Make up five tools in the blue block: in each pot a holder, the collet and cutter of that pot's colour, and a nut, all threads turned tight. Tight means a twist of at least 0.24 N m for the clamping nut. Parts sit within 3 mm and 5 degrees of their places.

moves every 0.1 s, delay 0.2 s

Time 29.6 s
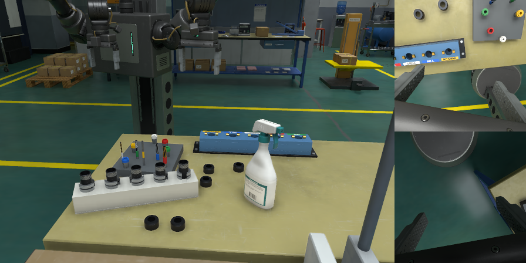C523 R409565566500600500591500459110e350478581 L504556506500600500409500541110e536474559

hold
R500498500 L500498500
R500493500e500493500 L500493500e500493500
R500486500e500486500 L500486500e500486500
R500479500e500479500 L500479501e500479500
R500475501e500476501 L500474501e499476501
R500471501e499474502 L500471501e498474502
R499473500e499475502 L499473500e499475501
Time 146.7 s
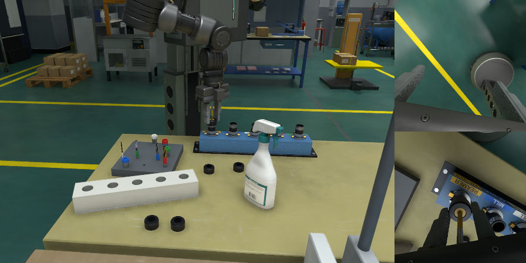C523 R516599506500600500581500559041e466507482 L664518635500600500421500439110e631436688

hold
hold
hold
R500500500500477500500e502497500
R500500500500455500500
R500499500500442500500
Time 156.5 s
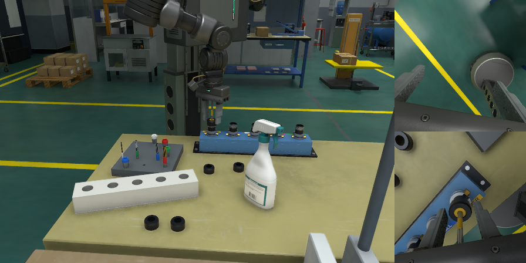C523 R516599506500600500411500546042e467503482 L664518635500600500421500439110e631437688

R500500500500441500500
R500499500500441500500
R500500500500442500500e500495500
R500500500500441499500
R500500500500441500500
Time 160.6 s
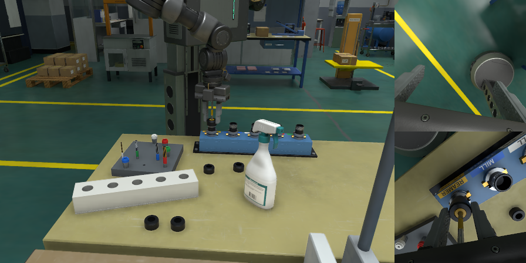C523 R516599506500600500591500458034e470498482 L664518635500600500421500439110e631436688

R500500500500558500500
R499500500500558500500e498503499
R500500500500559500500
R500500500500559500500
R500500500500560500500e498502499
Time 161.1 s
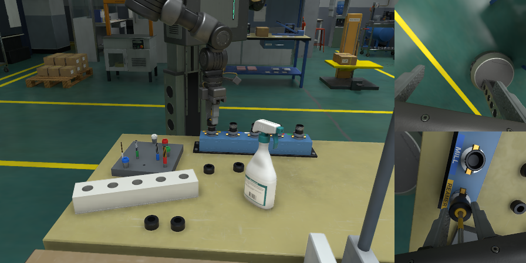C523 R516599506500600500522500403034e469500482 L664518635500600500421500439110e631436688

R500500500500560500500
R500500500500560500500
R500500500500559500500
R500500500500560500500e497502499
R500500500500559500500
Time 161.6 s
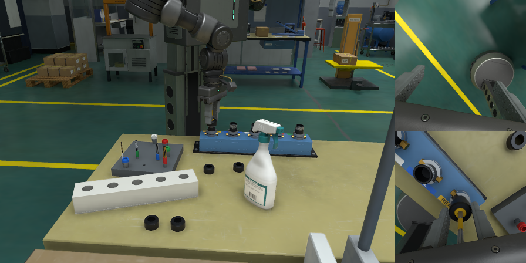C523 R516599506500600500428500431034e468502482 L664518635500600500421500439110e631436687

R500500500500559500500
R500500500500560500500e498504500
R500500500500560500500
R500500500500560500500
R500500500500559500500e498503500
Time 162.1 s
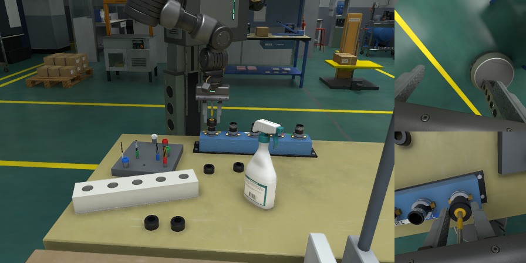C523 R515599506500600500401500517034e467503482 L664518635500600500421500439110e631436687

R500500500500560500500
R500500500500561500500
R500500500500562500500e498503500
R500500500500561500500
R500500500500560500500
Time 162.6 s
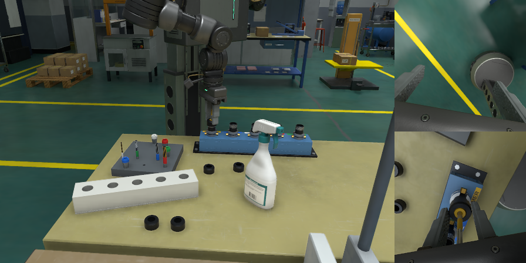C523 R516599506500600500473500596035e466505482 L664518635500600500421500439110e631436688

R499500500500556500500e499501500
R499501500500549500500
R500501500500542500500
R500500500500535500500
R500500500500526500500
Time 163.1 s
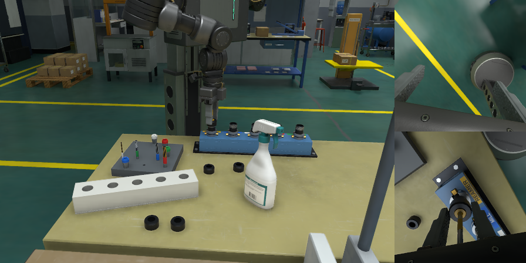C523 R515599506500600500556500583035e466506482 L664518635500600500421500439110e631436687

R500500500500518500500
R500500500500510500500
hold
hold
R500500500500502500514
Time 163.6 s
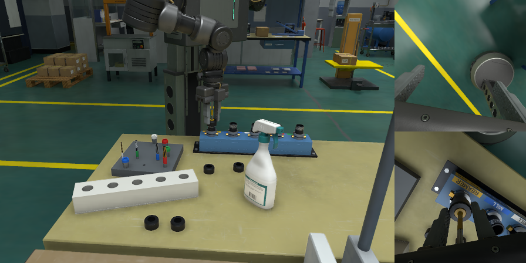C523 R516599506500600500575500566034e466507482 L664518635500600500421500439110e631436687

hold
hold
hold
R500499500500499500500
R500491500500490500500e503483499
R500480500500479500500e505473499
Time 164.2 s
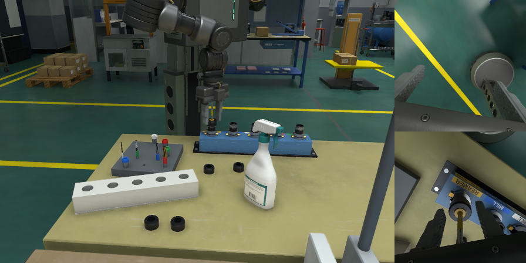C523 R516599506500600500576500565048e466507482 L664518635500600500421500439110e631436687

R500467500500467500500e501466500
R500460501500458500500e501459502
R500455500500454500500e497455503
R498456499500453501500e494461504
R487464492501453501500e479472505
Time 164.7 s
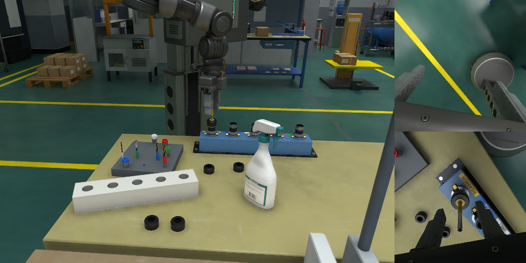C523 R516586506500600500535500594048e466489482 L664518635500600500421500439110e631436687

R475473483500452501486e465473506
R462490475500452500500e453486507
R456504471500452500500e449502507
R453514469500452500500e447515508
R454516469500452500500e451517510
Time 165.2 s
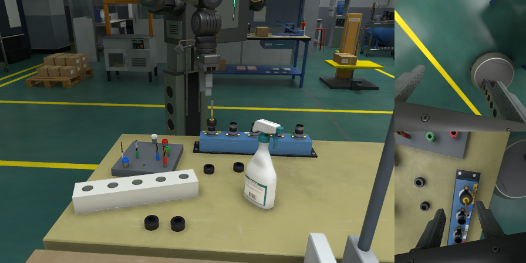C523 R505573499500600500455500589038e448480485 L664518635500600500421500439110e631436687

R455517470500452500500e454515512
R455517470500452501500
R454516469499452500500
R454516469499452500500
R454517470499452500500
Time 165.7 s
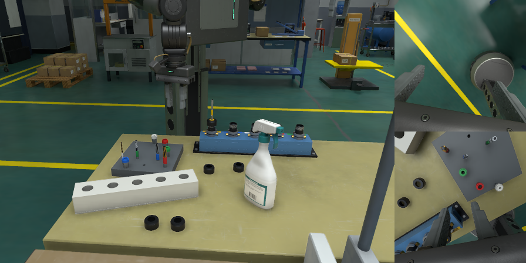C523 R482581483500600501404500527034e425488491 L664519635500600500421500439110e631436688

R455517470499451500500
R456517470500451500500e476516513
R457518471500454500500e483516510
R462524475499465500500e488514507
R470529480499478500500e497514502
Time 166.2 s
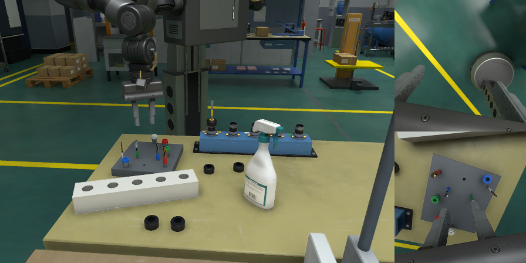C523 R459589468500600501415501447034e412496498 L664519635500600500421500439110e631436688

R482532488499489501500
R494529495
R501521499499499500500
R501514500
R501506500
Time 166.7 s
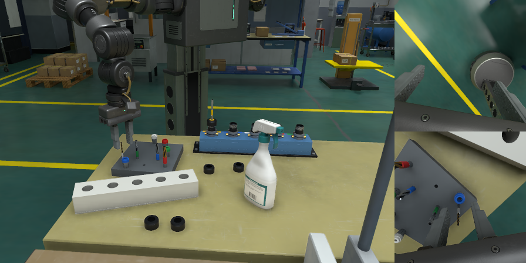C523 R448603461500600500433500426034e413501497 L664518635500600500421500439110e631436687

hold
hold
hold
R501504500
R501508501
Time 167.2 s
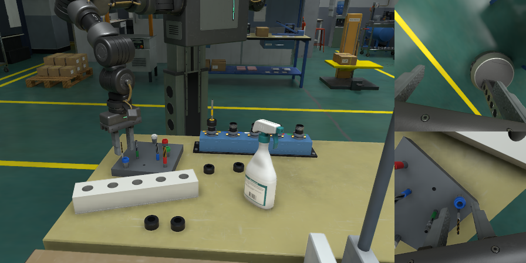C523 R448606461500600500433500426034e413502497 L664518635500600500421500439110e631436687

R500514501
R499517500e504512498
R500516500e503511499
R500511500e503505499
Re502501499
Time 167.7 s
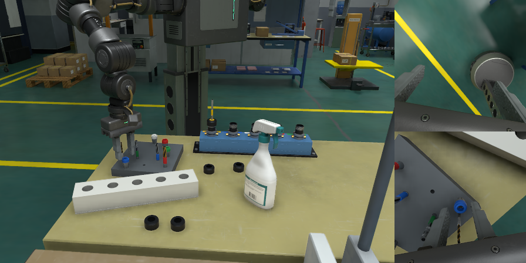C523 R448612461500600500433500426034e415506496 L664518635500600500421500439110e631436687

R500501500
hold
R500500501500500500477
R500500500
hold
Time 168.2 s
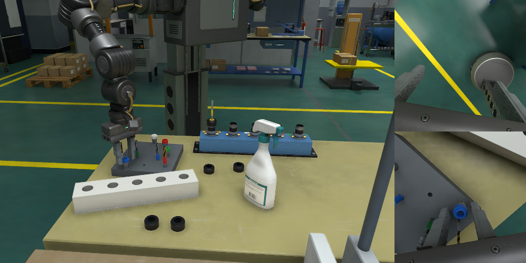C523 R448614461500600500433500426034e415506496 L664519635500600500421500439110e631436688

hold
hold
hold
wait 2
R500489500
R500477500
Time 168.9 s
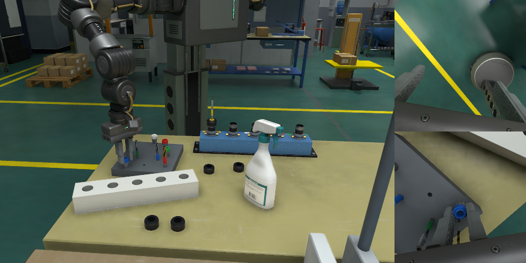C523 R448614461500600500433500426020e416506496 L664518635500600500421500439110e631436688

R500463500
R502456502
R513455507
R526460513
R538469519
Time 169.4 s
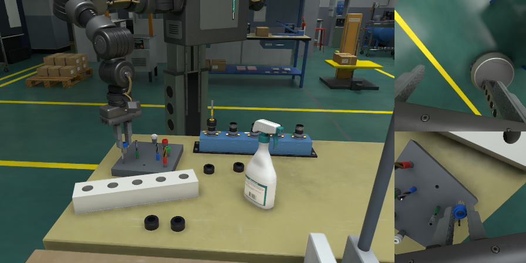C523 R450597462500600500433500426020e410501499 L664518635500600500421500439110e631436687

R547478523
R550484525e525489484
R551485525
R551485525e535485482
R551485526e540484482
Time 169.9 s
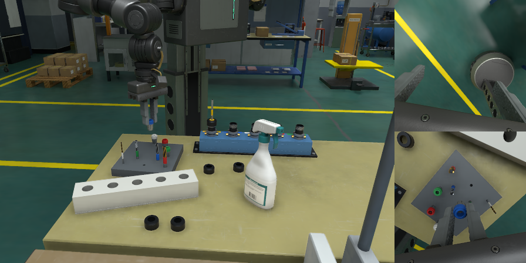C523 R472585473500600499433499426020e420496493 L664518635500600500421500439110e631436687

R551485526e544478484
R550485526e546477486
R549484525e547481488
R550483525e549484490
R550487526e551488492
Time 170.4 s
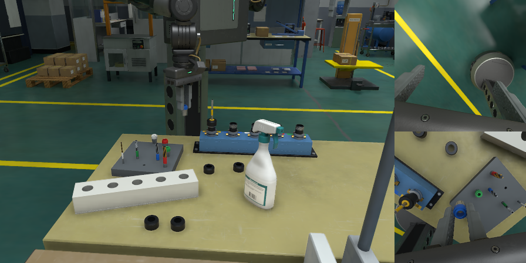C523 R498577486500600500433499426020e442486486 L664518635500600500421500439110e631436687

R551490526e553489495
R552497526e556494497
R549506525e555501499
R542519521e549511500
R534529517e542519501
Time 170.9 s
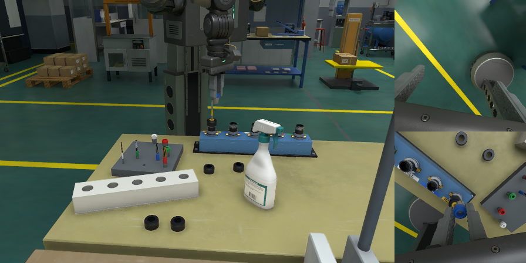C523 R523574499499600500433499426020e470482483 L664518635500600500421500439110e631436687

R522533511
R514529507
R507521504
R503513502
R501506501
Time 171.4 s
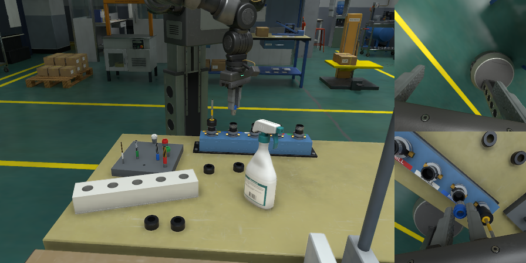C523 R534587504499600500433500426020e484490484 L664518635500600500421500439110e631436687

R500502500
hold
hold
hold
R499503499
R499507499
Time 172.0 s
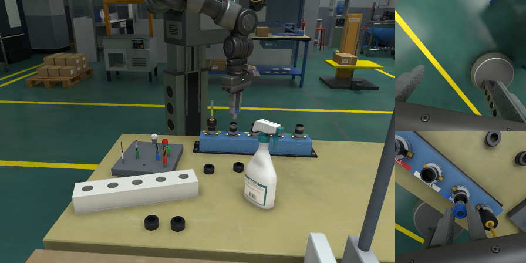C523 R535590505500600500433500426020e485493484 L664518635500600500421500439110e631436687

R499513499
R499517500
R499518500
R500515500
R500510500
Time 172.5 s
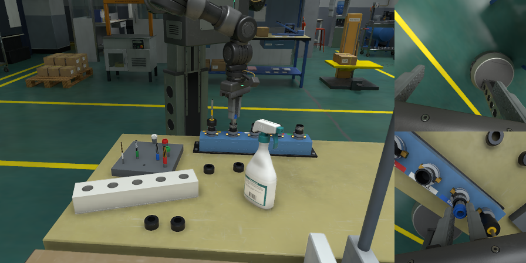C523 R534596504500600500433500426020e485498484 L664518635500600500421500439110e631436687

R500506500
R500503500
hold
hold
hold
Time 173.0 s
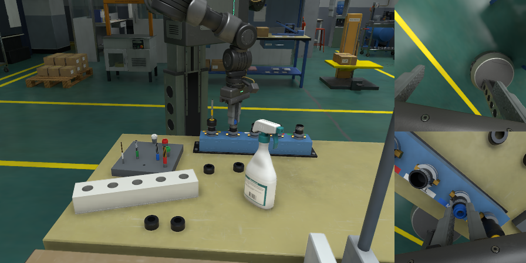C523 R534600504500600500433500425020e486500484 L664518635500600500421500439110e631436687

R500500500500500500514
hold
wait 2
R499495500
R499485500
R499474499500499499500
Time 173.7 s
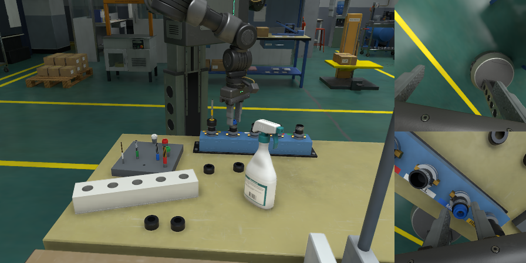C523 R534600504500600500433500425034e486500484 L664518635500600500421500439110e631436687

R497466498500496500500e493474500
R491460496500493500492e486467500
R483455492500490500500
R473458487500488500500
R463468482501487500500
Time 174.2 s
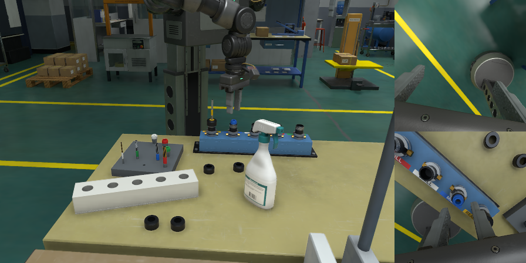C523 R532584503500600500438500421034e479487483 L664519635500600500421500439110e631436687

R456484479501488500500
R452498476500488501500
R452509475500488501500
R453516476500487501500e453510504
R455521478500488500500e456512506
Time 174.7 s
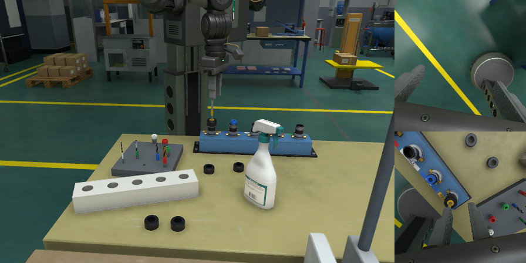C523 R512574493500600500457500410026e454483484 L664518635500600500421500439110e631436687

R455524478500488500500
R455525478500488500500
R455525478499487500500
R457525479499487500500
R460524481500487500500
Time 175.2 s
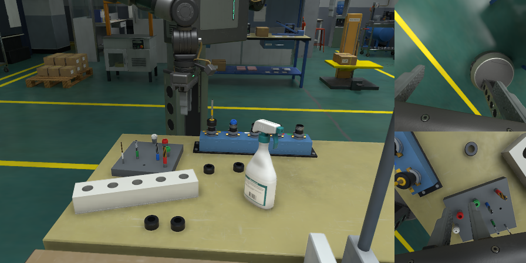C523 R490585482500600501477501403026e433491488 L664518635500600500421500439110e631436688

R467522484500488500500
R475521487499488500500
R485518492499489500500
R492513496500492500500
R497507498500496500500
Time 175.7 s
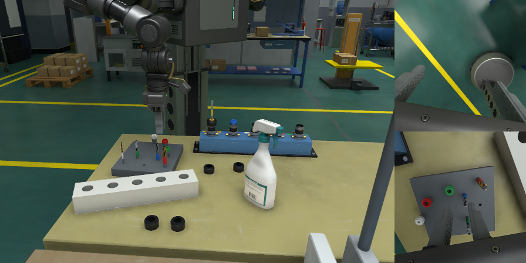C523 R473597473500600500498500400026e423497492 L664518635500600500421500439110e631436687

R500503500
hold
hold
hold
R501504500
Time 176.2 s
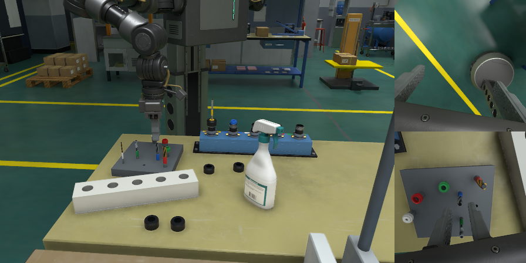C523 R471600473500600500504500400026e423498492 L664518635500600500421500439110e631436687

R501509500
R501518500
R500525500
R500528500e506519498
R500525500e504520499
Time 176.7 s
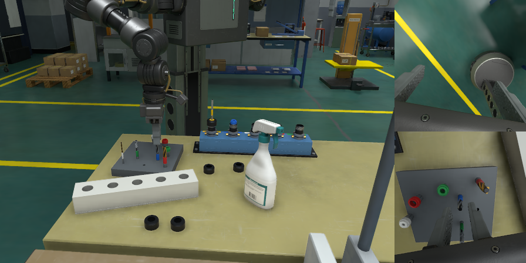C523 R472606473500600500504500400026e425501490 L664518635500600500421500439110e631436687

R500518501
R500511500
R500505500
hold
hold
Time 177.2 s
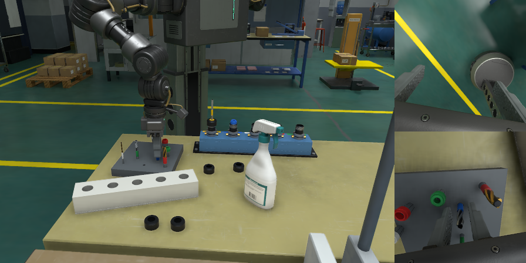C523 R472614473500600500504500400026e427507490 L664518635500600500421500439110e631436687

R499499500500500500474
hold
hold
hold
hold
hold
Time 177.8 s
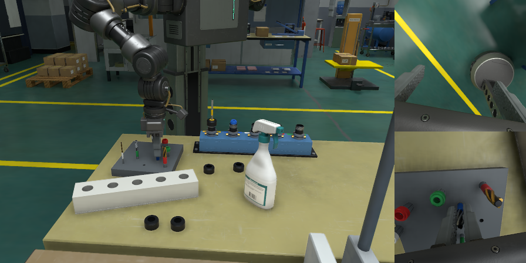C523 R472614473500600500504500400009e427507490 L664518635500600500421500439110e631436687

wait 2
R500491500
R501481500
R501469500
R501461501
R504454502
R509453505
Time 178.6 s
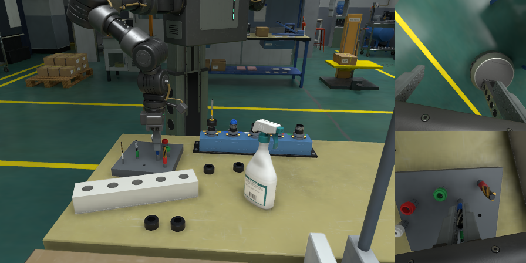C523 R472606473500600500504500400009e423502491 L664518635500600500421500439110e631436687

R523460511
R536469518
R545476522e535484485
R547479523e540480485
R547480524e545477487
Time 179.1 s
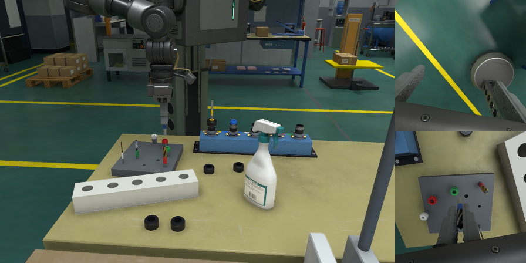C523 R482586478500600500504500400009e429495489 L664518635500600500421500439110e631436687

R547480524e545481489
R546481524e547478492
R547482524e552475495
R547487524e554478498
R549490525e553488499
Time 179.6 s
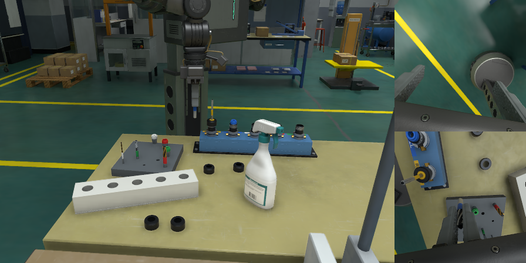C523 R506576490500600500504500400009e453483484 L664518635500600500421500439110e631436687

R546495524e551495501
R542499521
R535504517
R526508513
R515509508
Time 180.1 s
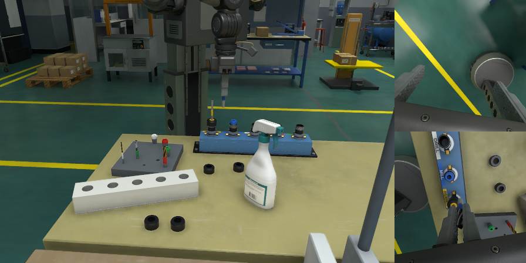C523 R529573501500600500504500400009e477480484 L664518635500600500421500439110e631436687

R507508504
hold
R500502500
hold
hold
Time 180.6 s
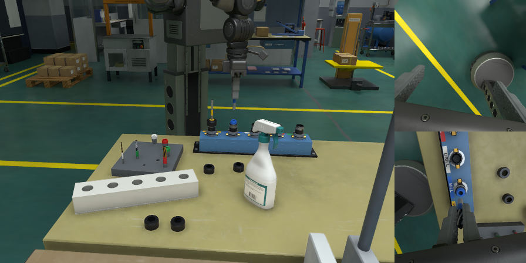C523 R534577505500600500504500400009e482482485 L664518635500600500421500439110e631436687

hold
R500503499
R500508499
R500516500
R500521500
R500521500
